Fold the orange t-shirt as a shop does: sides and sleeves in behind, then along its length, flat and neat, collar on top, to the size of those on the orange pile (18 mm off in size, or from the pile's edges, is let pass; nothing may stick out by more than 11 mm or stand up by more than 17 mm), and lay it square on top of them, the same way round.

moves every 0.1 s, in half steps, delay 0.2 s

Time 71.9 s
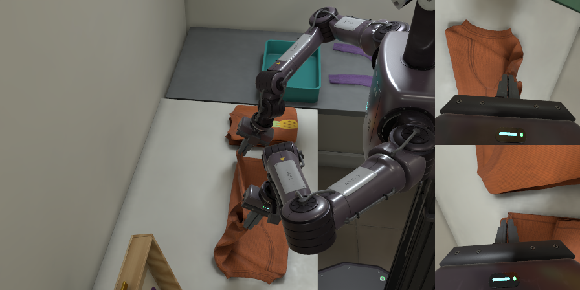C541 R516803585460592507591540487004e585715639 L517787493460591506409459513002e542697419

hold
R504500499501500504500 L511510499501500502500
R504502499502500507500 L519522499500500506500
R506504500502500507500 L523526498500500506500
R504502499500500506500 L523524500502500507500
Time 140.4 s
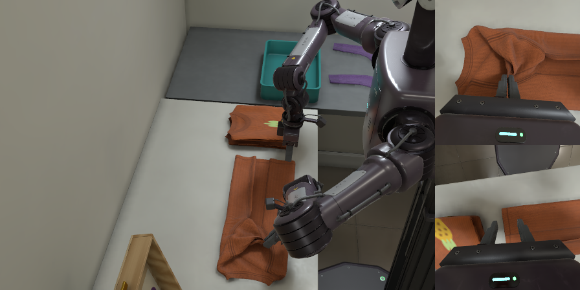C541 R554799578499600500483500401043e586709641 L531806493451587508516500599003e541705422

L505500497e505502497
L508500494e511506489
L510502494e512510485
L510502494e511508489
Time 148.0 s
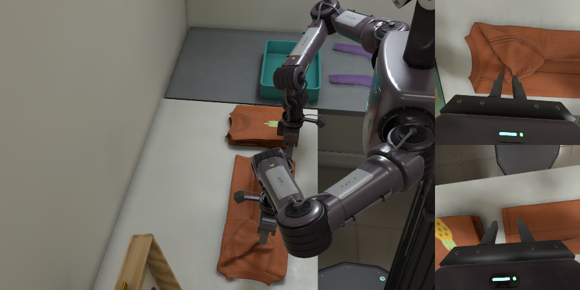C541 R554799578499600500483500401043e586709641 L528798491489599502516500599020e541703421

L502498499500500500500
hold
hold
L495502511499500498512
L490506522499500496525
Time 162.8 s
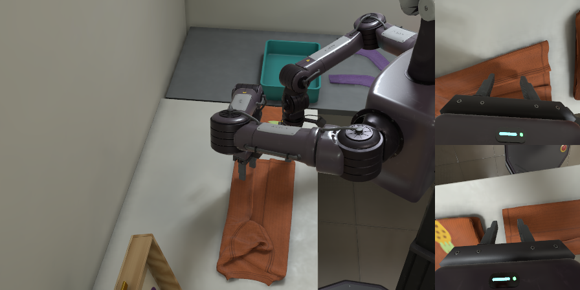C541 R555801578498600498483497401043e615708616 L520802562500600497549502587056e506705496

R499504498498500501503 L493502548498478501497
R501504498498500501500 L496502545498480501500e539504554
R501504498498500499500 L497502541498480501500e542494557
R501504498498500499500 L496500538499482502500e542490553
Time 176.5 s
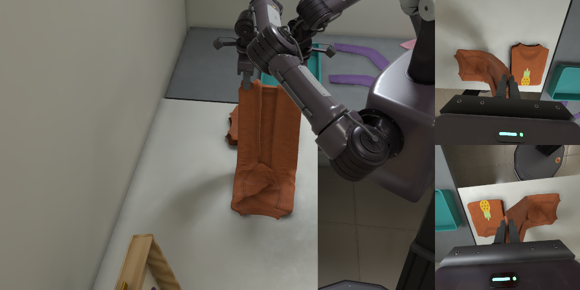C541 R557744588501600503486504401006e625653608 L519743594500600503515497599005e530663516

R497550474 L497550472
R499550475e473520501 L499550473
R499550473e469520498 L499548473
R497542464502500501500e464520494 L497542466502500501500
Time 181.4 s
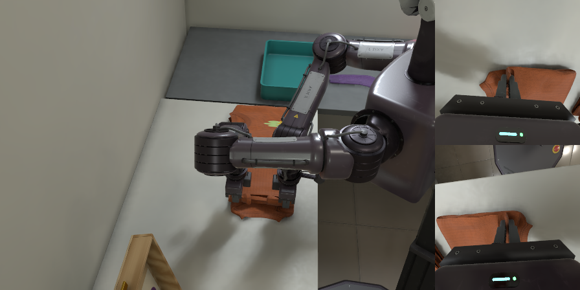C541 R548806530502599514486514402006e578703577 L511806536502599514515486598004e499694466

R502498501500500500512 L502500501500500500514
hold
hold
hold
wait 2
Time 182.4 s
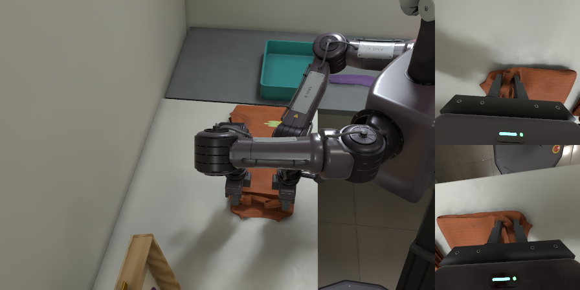C541 R548806531502599514486514402025e578703577 L511807536502599514514486598025e499694467

L502498499500500500490
L502498499500500500490
R502498501 L502498501500500500509
hold
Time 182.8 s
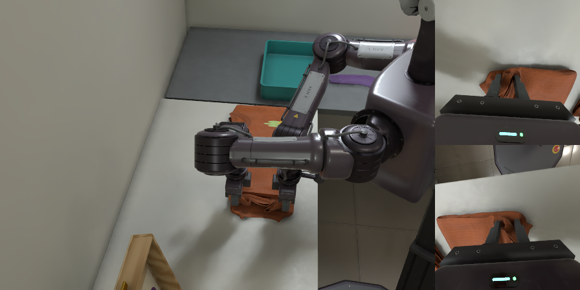C541 R548806530502599514486514402030e578703577 L511807536502599514515486598028e499694467

hold
hold
hold
hold
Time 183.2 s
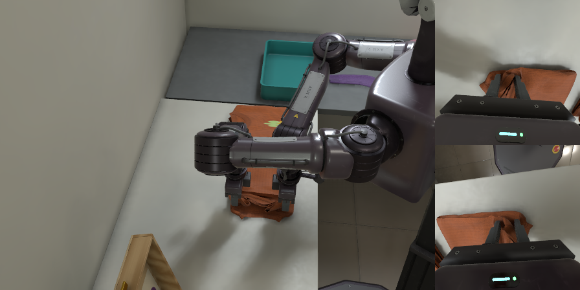C541 R548806531502599514486514402030e578703577 L510807536502599514514486598030e499694467

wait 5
R503496497498500501506 L503494497498500501506
R502492494496500501512 L502490494494500500512
R502488494494500500500 L502488494494500500500
R502488494493500502515 L502488494493500502515
R500488492493500502500 L501488490493500502500
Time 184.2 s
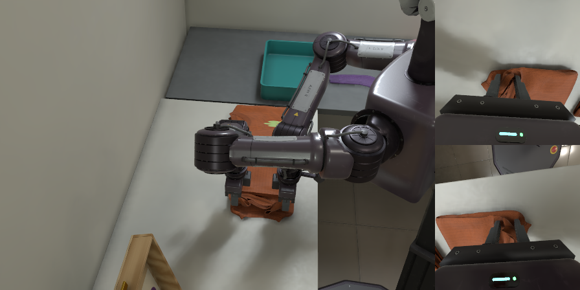C541 R548806530502599512485512402030e578702578 L510806535502599512515488598030e499693467

R499486487493500502503 L501486488493500502503
R502486486494500500500 L499486487494500500500
R501484488494500500500 L501484488494500500500
R499478487491500502500 L502478486491500502500
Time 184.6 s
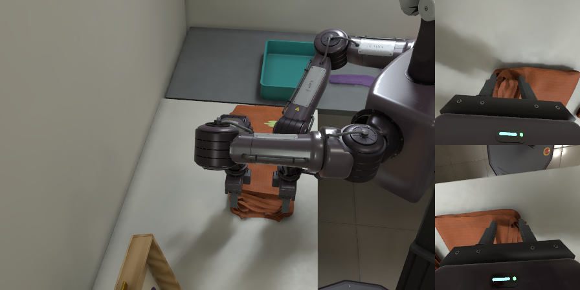C541 R548803528501600506485506401048e579702581 L510803533501600506515494599048e499692468

R501470488491500502500 L502470486491500502500
R503458497 L502456499
R504446507 L504444507
R505440514e507464519 L505440512498500499500
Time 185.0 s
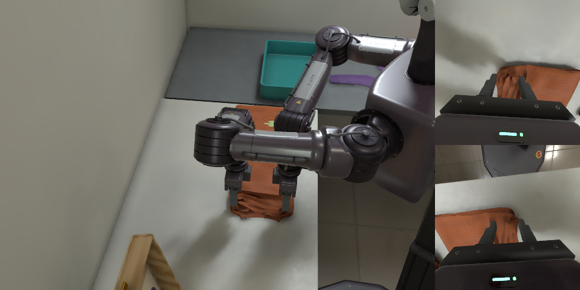C541 R547797525500600500485500401048e580700583 L510797531500600501515499599048e499689468

R506442514e508454515 L505444512
R504464507e504466507 L504464509
Re500488500
hold
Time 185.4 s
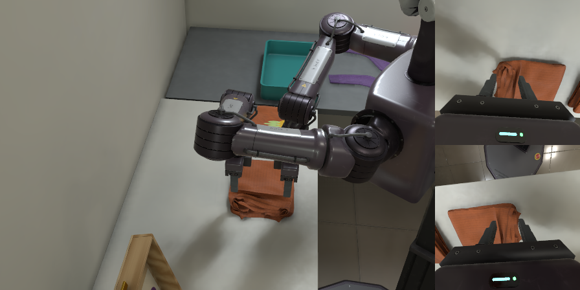C541 R548785528500600501485501401048e582692587 L510785533500600500514500599048e500683468

hold
hold
R504498501
L506498500
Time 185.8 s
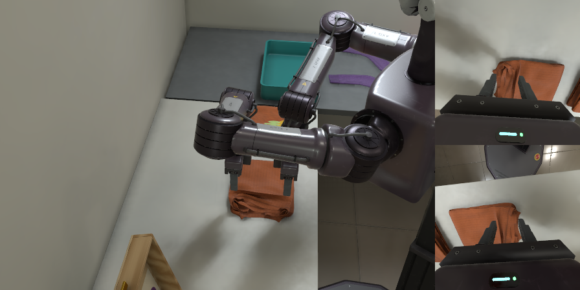C541 R548785527500600501485501401048e582691587 L510785533500600500514500599048e500683468

R503498503 L506498500
L504498501
hold
hold
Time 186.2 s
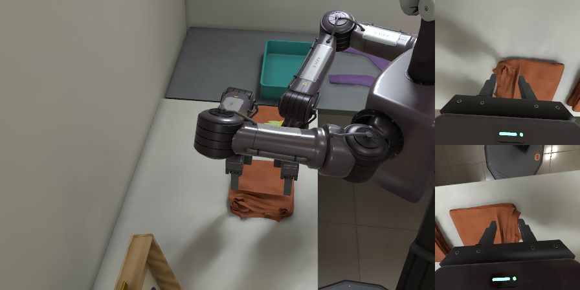C541 R548785528500600501485501401048e582691587 L510785533500600500515500599048e500683468

hold
R505520512498500499484 L508520517500500500484
R508542525498500499468 L513542535500500500468
R507550535 L516550542499500502500e505524559
R506550533499500502465 L516548540499500502469e506524553
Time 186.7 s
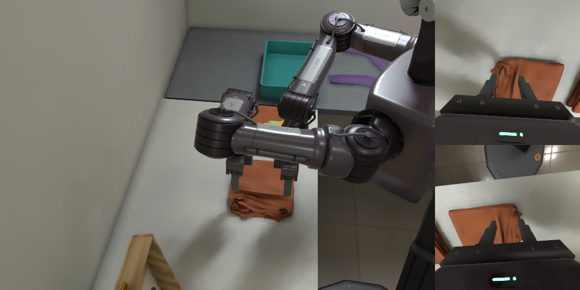C541 R548788529500600500486500401048e582692588 L511788536501600500515500599048e500684470

R505554518 L512548524e505528536
R506552502 L506546508502500501500e504526524
R501534488 L499532489e499520502
R497518481 L496516476e496510484
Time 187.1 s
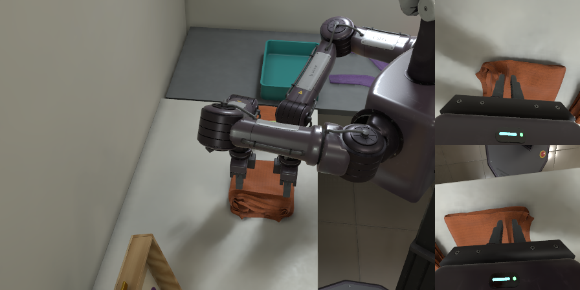C541 R549800535500600500485500401014e584698591 L513800543500600499515501599013e501690481

R498512477 L498510470e496506482
R500508477 L497508472
R501508482 L499512475
R500510484e494518486 L500514477
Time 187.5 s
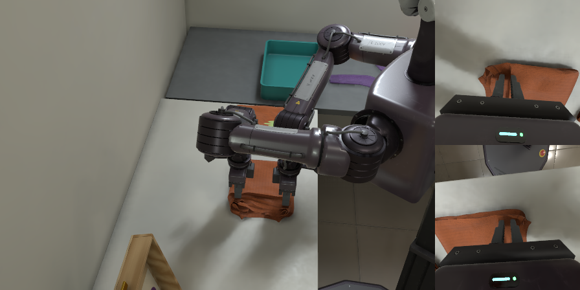C541 R548804531500600500485500401013e582702587 L512804538500600500514500599013e500692478

R500508485e497526489 L499512479
R500508485e499528489 L499512479e496514482
R500508492 L500510485e499518489
R501508496500500500500 L500508494e500518494
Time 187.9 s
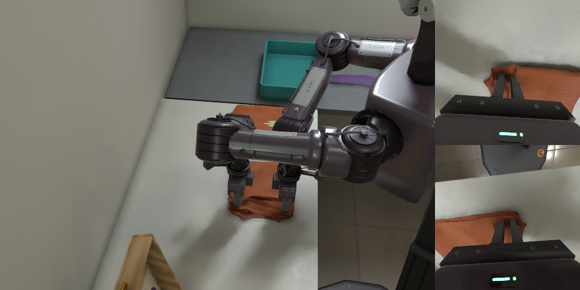C541 R548807527500600500485500401013e581705584 L512807533500600500515500599013e499693474

R502508499 L501508498e501516498
R502508499 L502508499
R502506501
R504500501 L502502499
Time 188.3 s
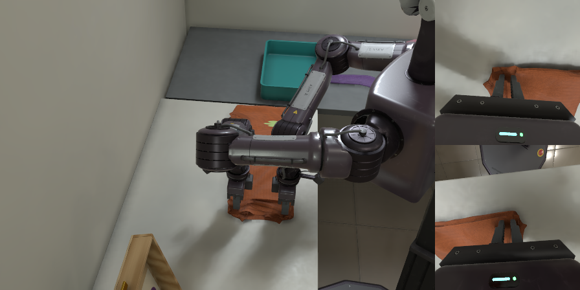C541 R547809526500600500485500401013e581707583 L511809532500600501515499599013e499697472

R504482501 L501486498
R503462503500500500514 L502466499498500499513
R503444511 L504444509
R507430521500500500527 L507430521500500500527
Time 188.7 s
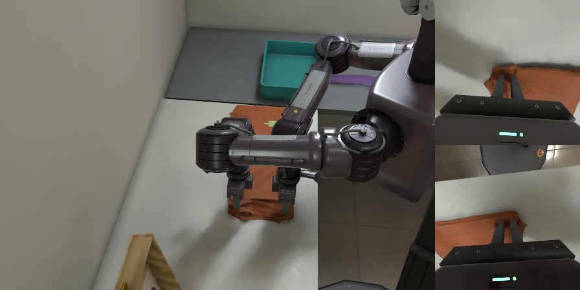C541 R547807526500600500486500401013e581707583 L511807531500600500515500599013e499696471

R508426525 L508426523
R508432525e510448523 L508430523e505464514
R505458514e503458511 L506456514
hold
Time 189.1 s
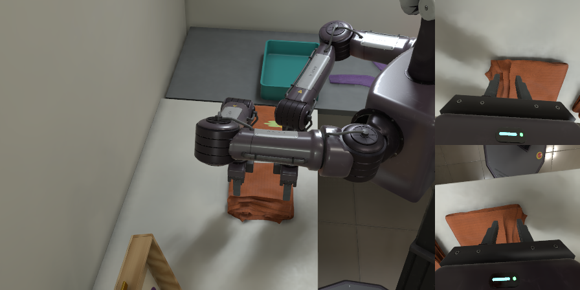C541 R548792531500600500485500401040e583700589 L512792535500600500515500599040e499690470

R502498499
hold
hold
hold
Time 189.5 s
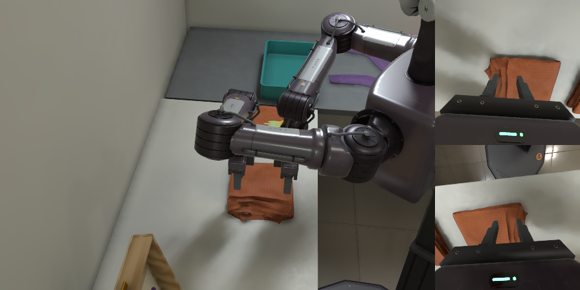C541 R548788532500600500486500401040e584694590 L512789536500600500515500599040e500687471

B500497501
B501489506
B502477513
L505498504499500502500 B504464520
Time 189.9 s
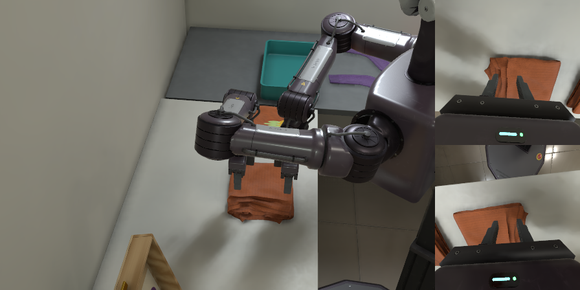C541 R549788532500600500486500401040e584694591 L512789536500600500515500599040e500687472

B505454526
B506446531
B506440533
B507438535
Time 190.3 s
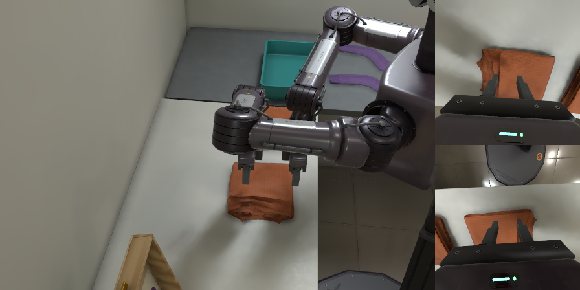C541 R556788541500600500492500400040e587694601 L520789543500600500508500600040e509687477

L501498498 B507438536
B507440535
B506445532
B505452527
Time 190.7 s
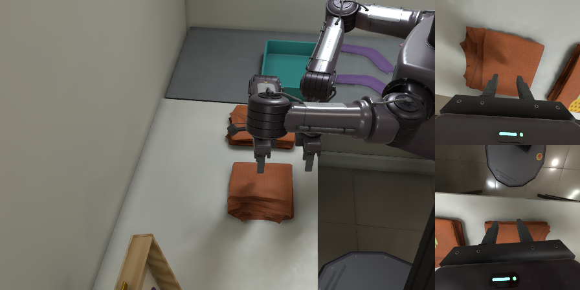C541 R566788555500600500502500400040e591694619 L529789553500600500498500600040e527687487

B504461522
B503471517
B502483510
hold
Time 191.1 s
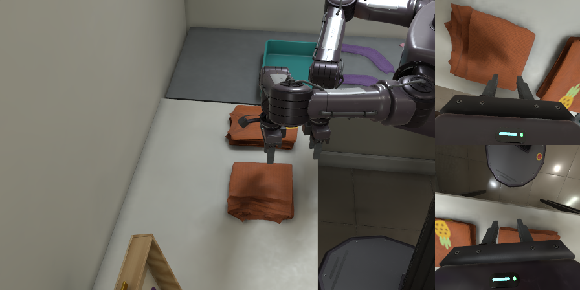C541 R573788569500600500511500401040e592694633 L537789565500600500489500599040e540687497

hold
hold
hold
hold
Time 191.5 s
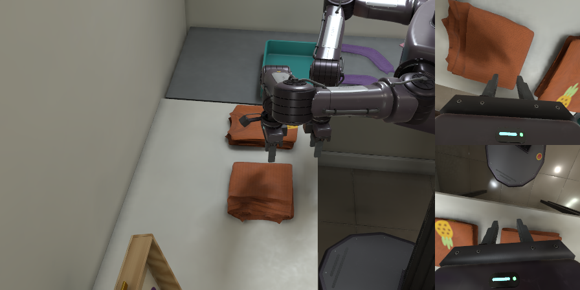C541 R574788570500600500512500401040e592694636 L538789565500600500488500599040e543687499

hold
hold
hold
hold
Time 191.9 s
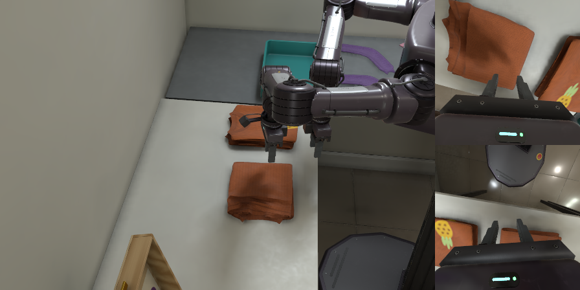C541 R574788571500600500512500401040e592694636 L538789565500600500488500599040e543687499

R485502502498504499500 L485502508498504499500
R467506506496510501497 L468506518496510501497
R454510508494512500500 L454508525494514500500
R445512510494514500500 L447510529494514500500
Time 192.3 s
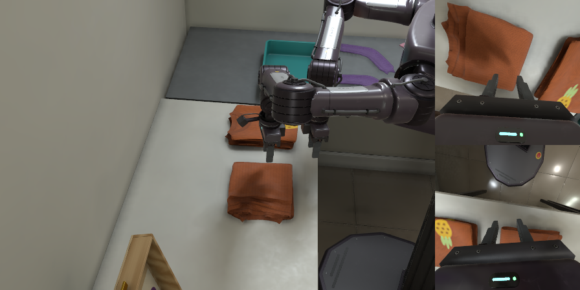C541 R571789570500600499510499401040e592695637 L535789566500600499490501599040e542687501

R444512508494516500500 L443510528494514500500
R447512506494516500500 L445510527494516500500
R453508506493514502500 L452508522496514501500
R464506505495510503500 L464506519496510501500
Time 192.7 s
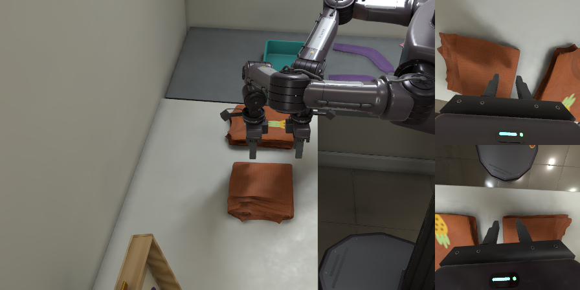C541 R559792572500600494499494400037e592697637 L523792572500600494501506600037e541688512

R481502503498506501500 L480502511498506501500
R496500501 L496498505
hold
hold
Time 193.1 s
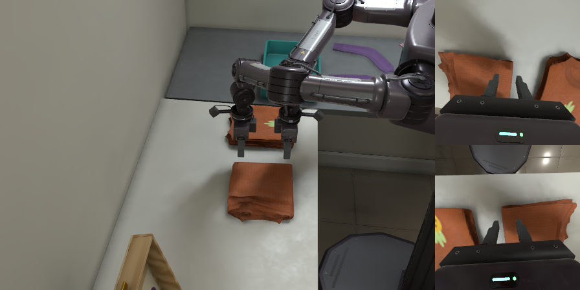C541 R552793573499600491492491401037e592699636 L516793576500600491508509599037e542689521

hold
hold
L502500501
L501500498
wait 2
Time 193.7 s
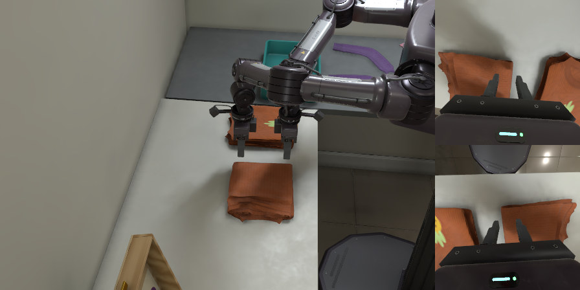C541 R552793573499600491492491401037e592699636 L516793576499600492508508599037e542689521

L504498501
hold
R504510501498500499497 L504508501498500501497
R503528503498498499500e499512496 L504528501496498501500
R503542503496498501500e501518498 L504542501
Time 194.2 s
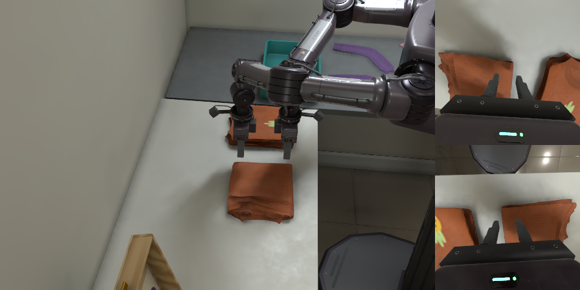C541 R552793573499600491492491401037e592699636 L515793575499600492508508599037e542689521

R501546502496498501497 L502546501496498501500
R503540503496498501500 L502540499
R504528501 L502528499
R504520501 L502518501500500500496
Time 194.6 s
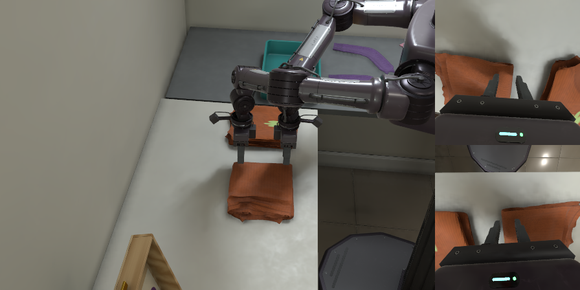C541 R552802573500599489494489401032e593703635 L515802576500599489507511599037e542694525

R502518499 L502518501
R502516501 L504516499
R501512502 L502510501
R502510501 L502508501
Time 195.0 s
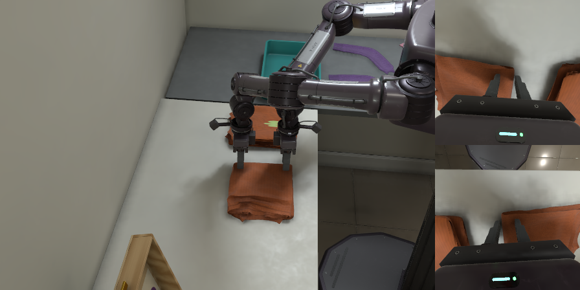C541 R552807573499599488494488401032e593707635 L515807575500599488506512599032e543698527

R502508501 L504508501
R504506501 L504508501
hold
hold
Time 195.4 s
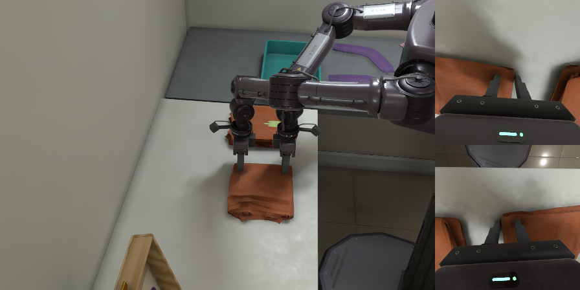C541 R552810573499599488494488401032e593708634 L515810575500599488506512599033e543699528

hold
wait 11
R502502501500500500496 L502504501502500501495
hold
R504502501
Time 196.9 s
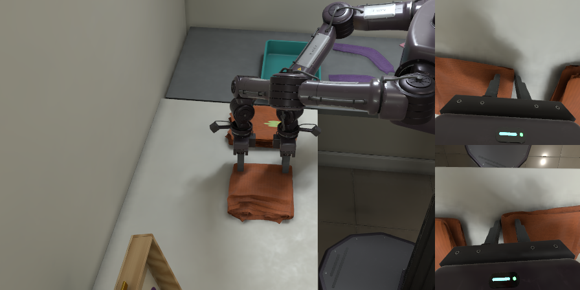C541 R552810573499599487494487401032e593708635 L515810575499599487506513599033e543700528

hold
hold
R503502503502500499496 L504504501500500500496
hold
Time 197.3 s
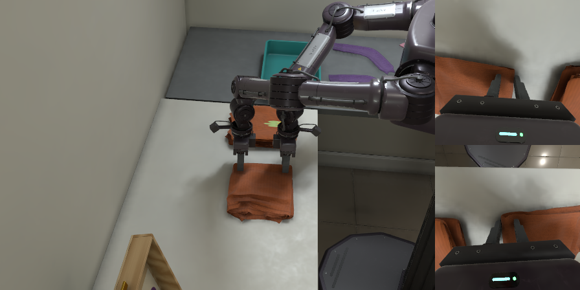C541 R552810573499599487494487401028e593708635 L515810575499599488506512599028e543700528

hold
R503502503500500500495 L504504501502500499495
hold
hold
